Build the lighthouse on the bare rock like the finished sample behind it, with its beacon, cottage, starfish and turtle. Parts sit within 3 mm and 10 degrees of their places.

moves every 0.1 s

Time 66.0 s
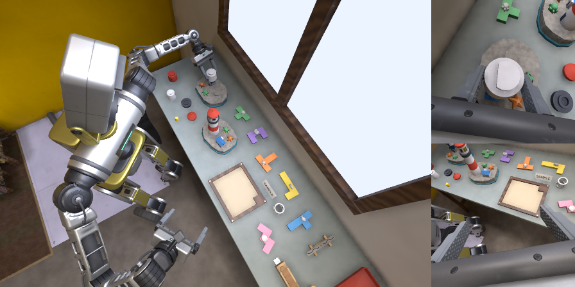C567 R476701270535567565588500453110e408716221 L493762459542573446421500438055e409720450

L500500494500513500500
L500500497500509500500
L500500498
hold
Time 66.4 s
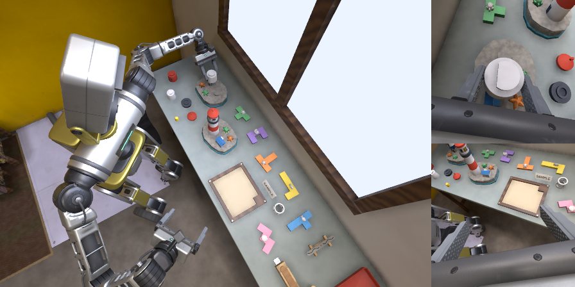C567 R476701270535567565588500453110e408716221 L493762457534573440413500450055e414719452

hold
hold
L506506490
L513514478
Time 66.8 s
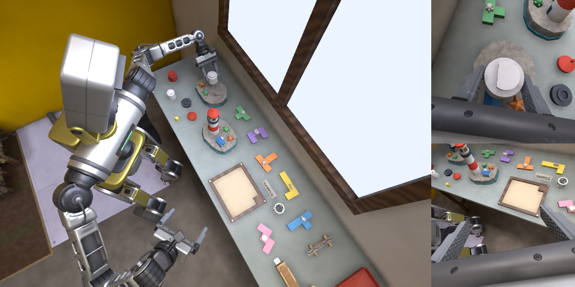C567 R476701270535567565588500453110e408716221 L495764454534573441413500450055e414719451

L517518471
L517518472
L511518481
L505517492
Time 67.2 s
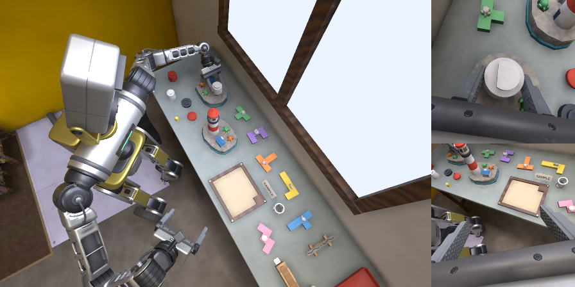C567 R476701270535567565588500453110e408716221 L501772444534573441413500450055e416723449

L501512498
L500507500
L499505500
L500505500e501505497
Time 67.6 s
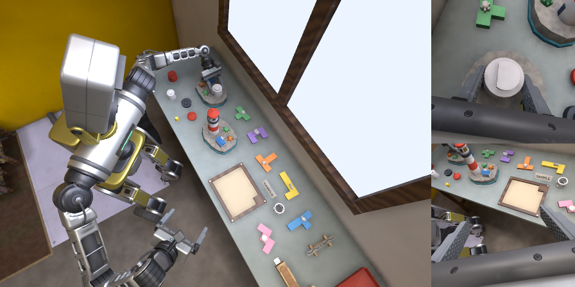C567 R476701270535567565588500453110e408716221 L501776444534573441413500450055e417725448

L500503500
hold
hold
L500501500500500500514
hold
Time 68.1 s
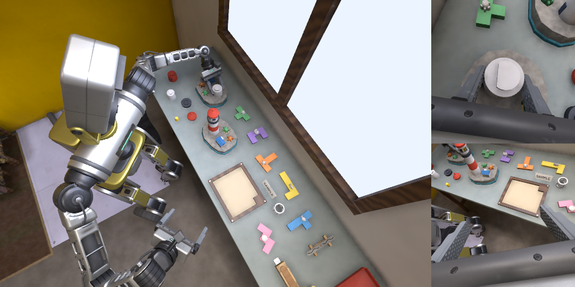C567 R476701270535567565588500453110e408717221 L501776444534573441413500450066e417726448

L500500500
hold
hold
hold
L495488508
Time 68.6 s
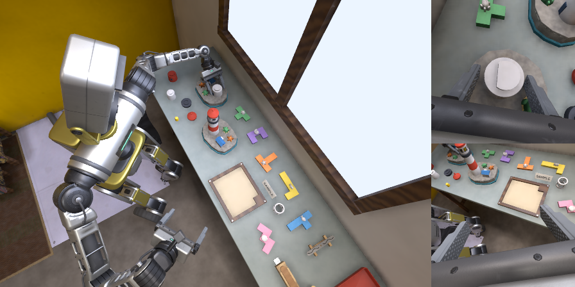C567 R476701270535567565588500453110e408717221 L501776444534573440413500450069e417726448

L491477515500499500500
L490471516500497500500
L491473510500494500500
L496483497500488500500
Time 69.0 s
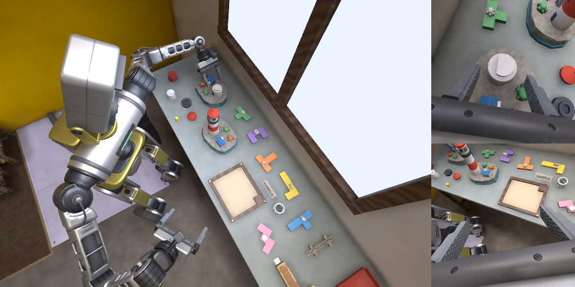C567 R476701270535567565588500453110e408717221 L497764450538573443417500444069e412722449

L501493484500483500500
L504497478500481500500
L505497478500481501500
L504498479500481500500
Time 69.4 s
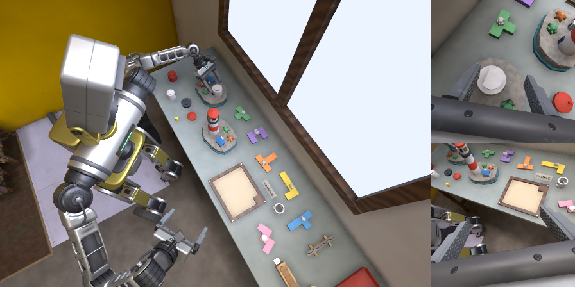C567 R476701270535567565588500453110e408717221 L498763441552573456436500424069e402724444

L504498479500481500500
L503498478500481500500e484510482
L504497478500481500500
L504497479499481500500
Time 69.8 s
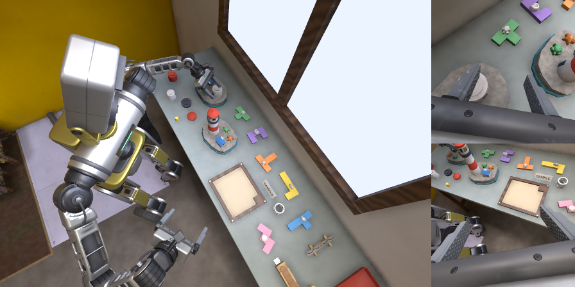C567 R476701270535567565588500453110e409717221 L500762432562573473459500409069e395728437

L503497479499481500500
L502498479500481500500
L503498480500481500500
L502498484500485500500
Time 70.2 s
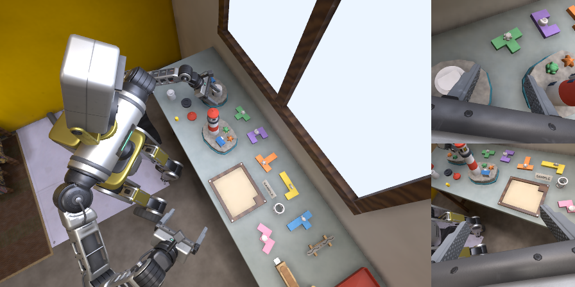C567 R476701270535567565588500453110e409717221 L501761423567573490486500401069e393735427

L501498489500489500500
hold
hold
L500501500500500500500
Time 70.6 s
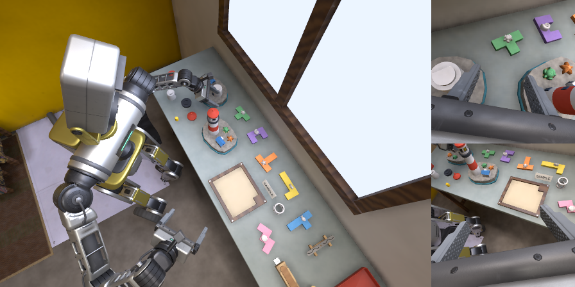C567 R476701270535567565588500453110e409717221 L501760421568573495493500400069e394738423

hold
hold
B499500501
B499500506
B500500517
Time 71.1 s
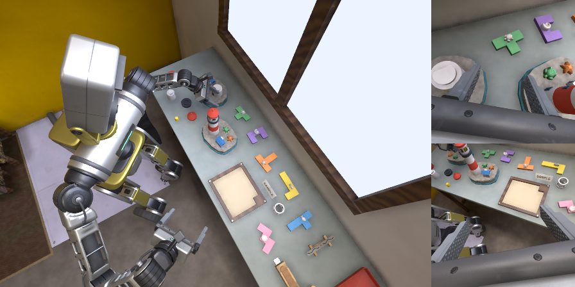C567 R476701270534567566589500453110e409717221 L500760422568573495493500400069e393738423

B500500530
R501500501 L500500501 B500500543
B500500553
L499500501 B500500562
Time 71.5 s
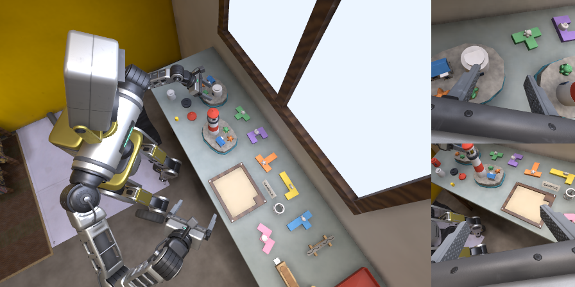C567 R484701280527567569593500464110e423717224 L490760433568573504505500400069e383738422

B500500569
B500500574
R500500501 B500500577
B500500578
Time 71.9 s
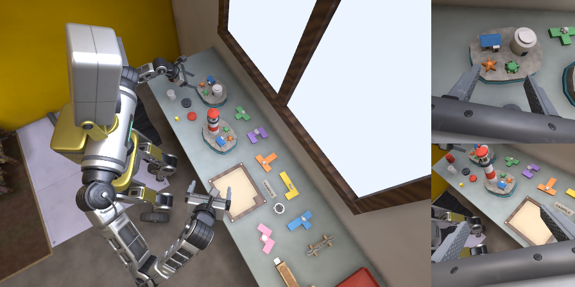C567 R495701301511567573599500485110e448717232 L468760451566573518526500404069e366738417

B500500577
B500500573
B500500567
B500500560
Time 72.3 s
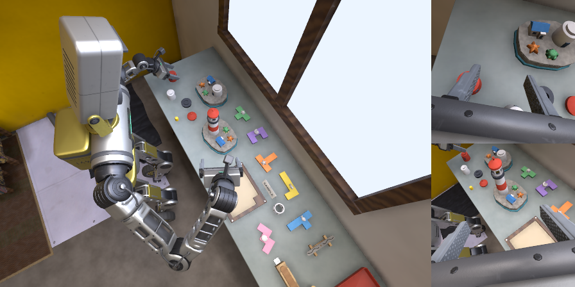C567 R501701323495567574600500507110e470717246 L442760464560573532547500411069e351738408

B500500551
R500500499 B500500541
B500500529
L501500500 B500500516
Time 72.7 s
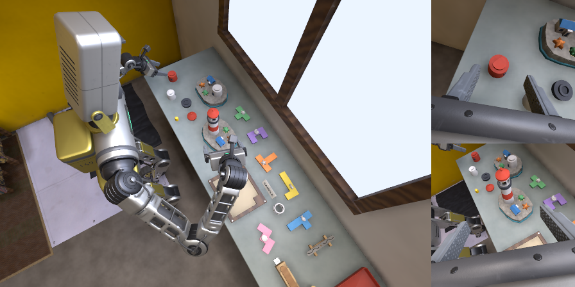C567 R503701336486567573598500520110e482717256 L426760469556573539557500418069e342738402

R500500499
L501500500
hold
hold
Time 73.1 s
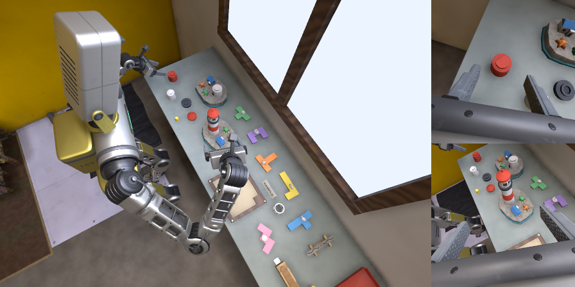C567 R503701337485567572598500520110e482717256 L426760469555573540558500419069e342738401

hold
L506513504
L512526509500501500500
L516533512500502500500
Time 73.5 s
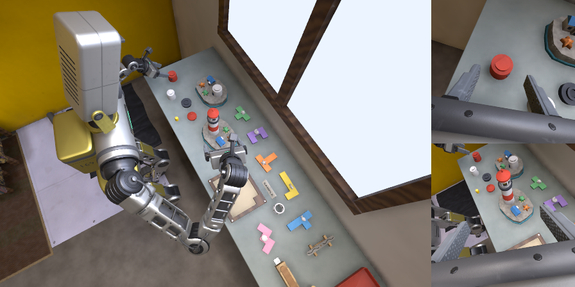C567 R503701337485567572598500520110e482717256 L429768471556573539557500418069e344740402

L516534512
L516533511
L514529510
L511523508
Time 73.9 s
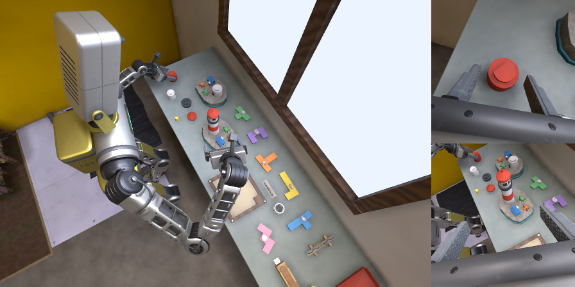C567 R503701337485567572598500520110e482717256 L435781476556573539557500418069e351745405

L508518506
L504510503
L501503501
hold
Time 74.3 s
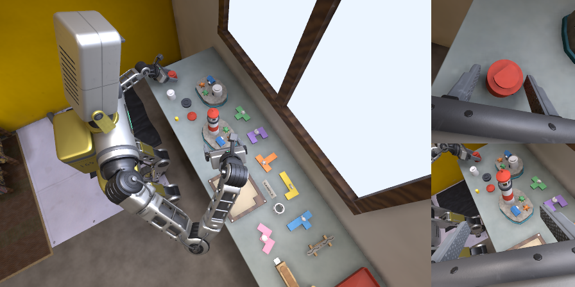C567 R503701337485567572598500520110e482717256 L437785477556573539557500418069e354746406

L500500499500500500477
hold
hold
hold
L500500500
L500500500500500500493
L500500500500500500504
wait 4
L500486500
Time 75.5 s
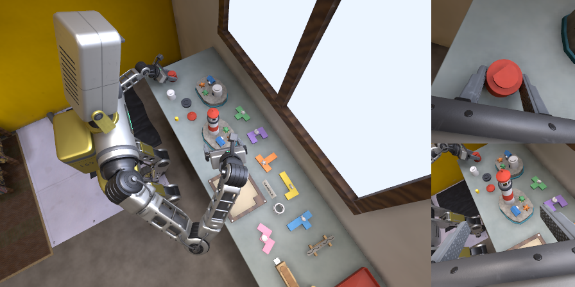C567 R503701337485567572598500520110e482717256 L437785477556573539557500418050e354746406

L502472499500501500500
L512467494500506500500
L524471487500512500500
L533479483500516500500
